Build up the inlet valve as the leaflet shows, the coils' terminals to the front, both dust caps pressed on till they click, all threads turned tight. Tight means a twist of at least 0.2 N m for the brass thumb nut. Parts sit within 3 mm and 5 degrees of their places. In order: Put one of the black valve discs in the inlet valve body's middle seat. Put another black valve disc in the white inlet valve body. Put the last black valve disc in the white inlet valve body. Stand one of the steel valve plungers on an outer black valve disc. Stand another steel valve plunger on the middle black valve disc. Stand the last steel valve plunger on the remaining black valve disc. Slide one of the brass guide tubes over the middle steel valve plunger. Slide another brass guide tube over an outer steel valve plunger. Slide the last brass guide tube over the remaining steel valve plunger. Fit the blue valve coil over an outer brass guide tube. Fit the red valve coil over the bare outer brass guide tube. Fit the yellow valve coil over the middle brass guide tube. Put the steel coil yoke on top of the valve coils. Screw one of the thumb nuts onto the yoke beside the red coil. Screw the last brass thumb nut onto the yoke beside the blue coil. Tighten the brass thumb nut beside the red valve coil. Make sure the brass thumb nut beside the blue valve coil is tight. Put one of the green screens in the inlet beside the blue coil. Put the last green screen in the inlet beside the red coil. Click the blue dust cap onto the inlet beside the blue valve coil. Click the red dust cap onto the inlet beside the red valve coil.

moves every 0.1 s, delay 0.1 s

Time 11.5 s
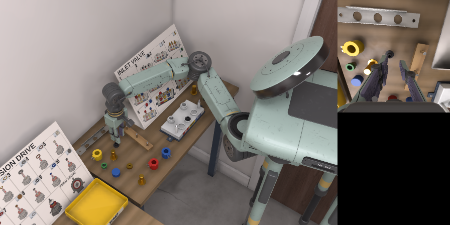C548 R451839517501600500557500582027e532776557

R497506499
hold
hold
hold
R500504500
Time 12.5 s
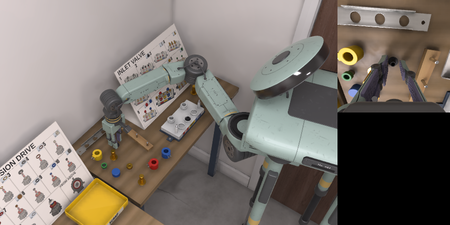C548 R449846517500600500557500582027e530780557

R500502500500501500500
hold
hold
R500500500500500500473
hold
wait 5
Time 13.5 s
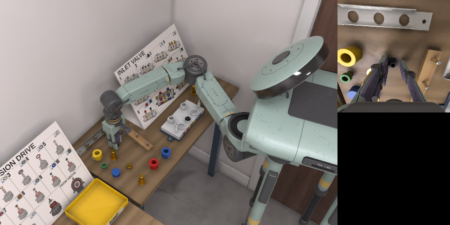C548 R449847517500600500558500582027e530780557

hold
hold
hold
hold
hold
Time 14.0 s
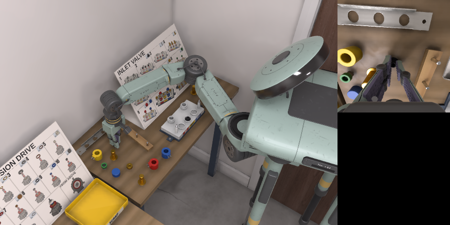C548 R449847517500600500558500582011e530780557

hold
hold
R501491500
R504482501
R515479505
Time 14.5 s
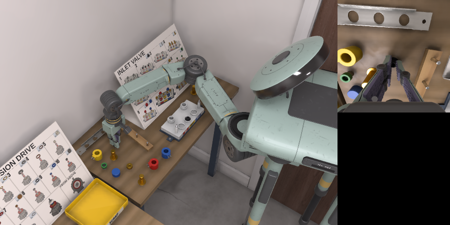C548 R449846517500600500558500582010e530780557

R527481508
R539483512
R548484514
R553484516500500499500
R553485516e554489509
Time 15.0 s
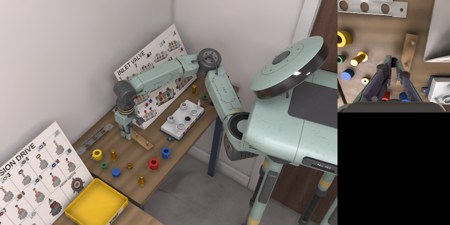C548 R464836521499600500558501582010e546774562

R553485516
R553484516
R552484516
R552485516
R553486516
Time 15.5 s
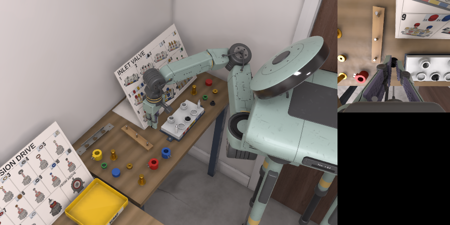C548 R492828529499600500558500582010e575771565

R551490515
R544500513
R535512511e538512492
R523525507e526514495
R513532504
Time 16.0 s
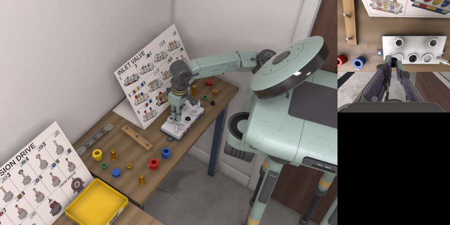C548 R516826537499600500558500582010e602775562

R506526502
R502514501
R500506500
hold
R500502500
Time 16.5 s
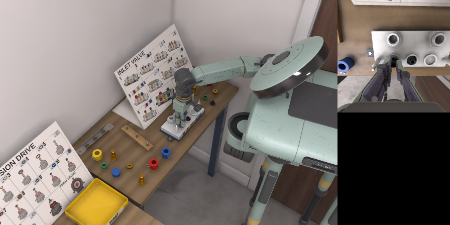C548 R519837538500600500558500582010e606781561

hold
R500500500
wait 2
R500501500
R500502500
R500504500
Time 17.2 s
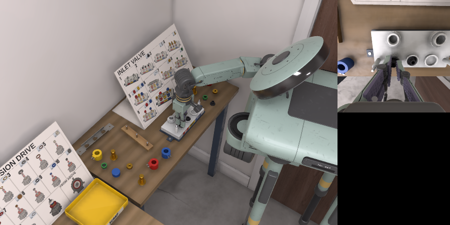C548 R519837538500600500558500582010e606781562

R500504500
R500504500
R500504500
R500505500
R500504500
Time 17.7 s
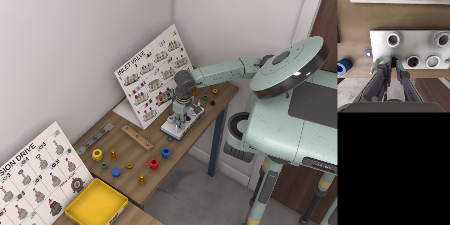C548 R519839538500600500558500582010e606782562

hold
R500501500
hold
hold
R499500500500500500510
R499500500500500500508
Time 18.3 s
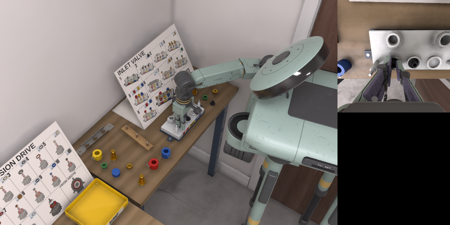C548 R519840538500600500558500582010e606782562

R500500500
hold
hold
hold
R500491500
R502481502
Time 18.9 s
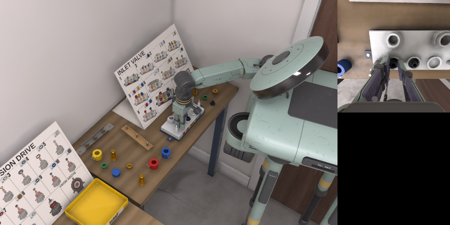C548 R519840538500600500558500582018e606782562

R507472507
R513470514500501500509
R522476525500503500500
R530486534500504500500e535503482
R537493540500505499500
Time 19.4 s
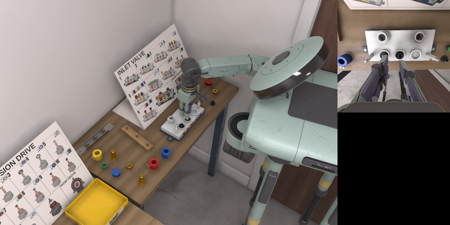C548 R526827545499600500560500580027e613779558

R538495542500505499500e535507479
R537497541500505499500e532495475
R539497543500506500500e530492473
R538501542501505500500e524504480
R535507540501505500500e517528492
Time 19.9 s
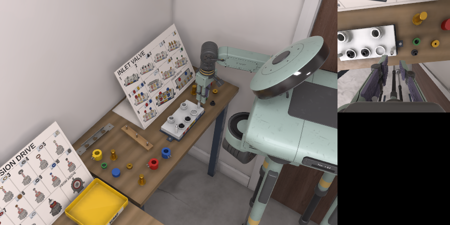C548 R545825567499600499567501574027e631780546

R528520531501504499500e509548502
R520530522501503499500e504553504
R511535512e502547503
R504532505e499537501
R500521501e498525501
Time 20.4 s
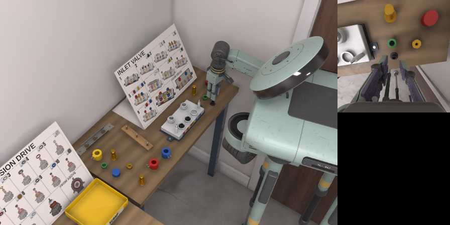C548 R557837579499600500571501571027e636801544

R499509500e498515501
R500503500e497509502
R500501500e497504502
Re500500500
hold
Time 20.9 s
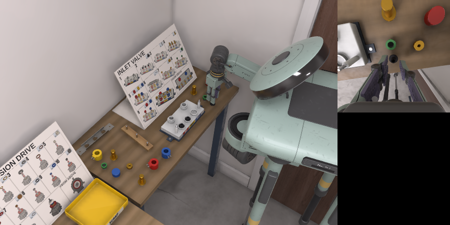C548 R557841579500600500571500571027e635809545

hold
R500505500
R499509500
R499513500499500500500
R500513500
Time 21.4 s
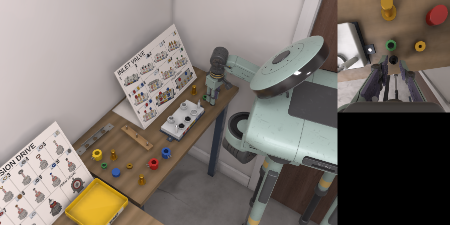C548 R556844579500600500571500571027e635810545

R500510500
R500505500
hold
hold
R500500500500500500473
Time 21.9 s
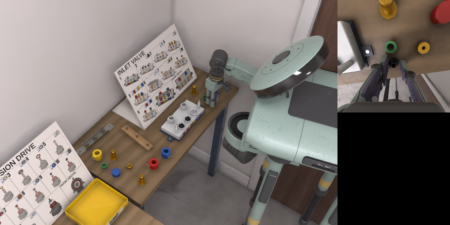C548 R556847579500600500571500571027e636812544

hold
hold
hold
hold
hold
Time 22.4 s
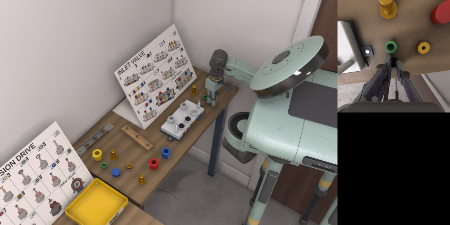C548 R556847579500600500571500571011e636812544

hold
hold
hold
hold
R500490500
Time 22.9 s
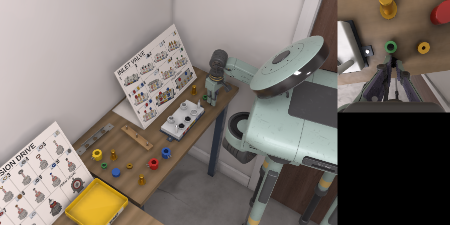C548 R556847579500600500571500571010e636812544

R499479499e501482502
R496466497e501462503
R492457493500498500500e500442500
R483456484500496500500e494432499
R474464476500494500500e488450503
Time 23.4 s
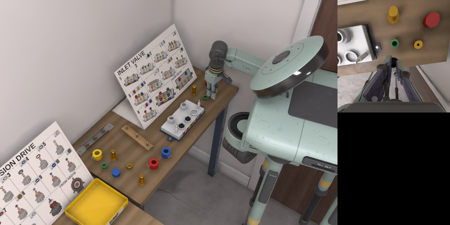C548 R554832577500600500569500572010e635797545

R465475469500493500500e480469511
R462487466499492501500e476484516
R464502468499493501500
R472515474499494500500
R482528483499496500500
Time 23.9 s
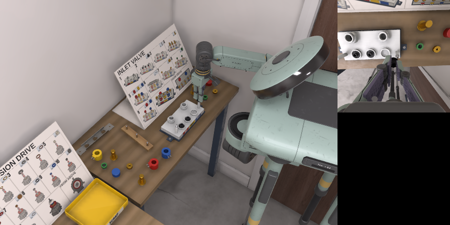C548 R537825562500600500560500580010e626781550

R490532491500497501500
R495526496
R498515499
R500507500
R501503500
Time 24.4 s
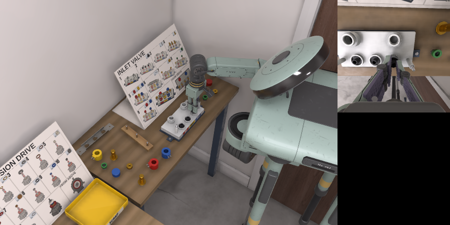C548 R533837558500600500557500582010e623786554

hold
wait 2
R500501501
R500503501
R500504500
R501504500
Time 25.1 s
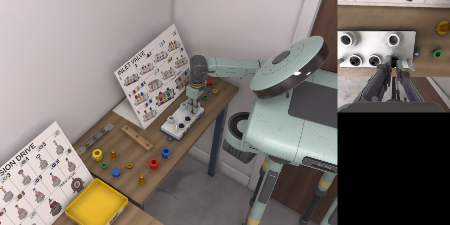C548 R533837558500600500557500582010e623787554

R501504500
R500504500
R500504500
R500505500
hold
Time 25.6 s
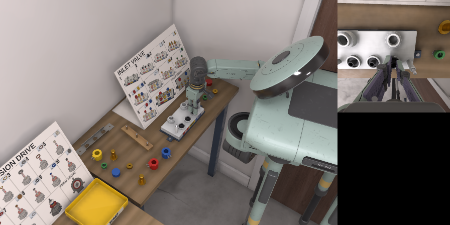C548 R533840558500600500557500582010e623788554

hold
hold
R500501500500500500510
R500501500500500500508
hold
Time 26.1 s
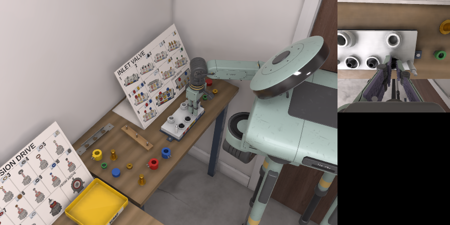C548 R533840558500600500557500582012e623788554

hold
hold
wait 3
R499492499
R498483498
R494472495
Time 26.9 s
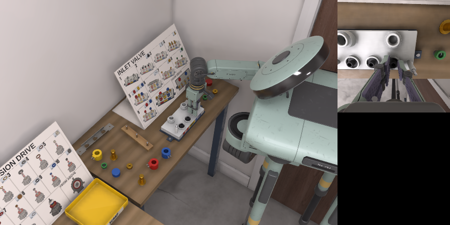C548 R533839558500600500557500582018e623788554

R489468491500500500504
R480473484e478477507
R471482477
R463493471
R459501467
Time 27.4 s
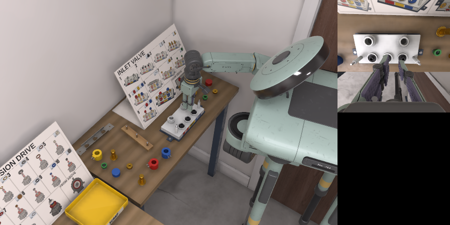C548 R526826552500600500557500582022e615778557

R457505465
R457506465
R457506465e447486509
R458506465
R458505466e443500506
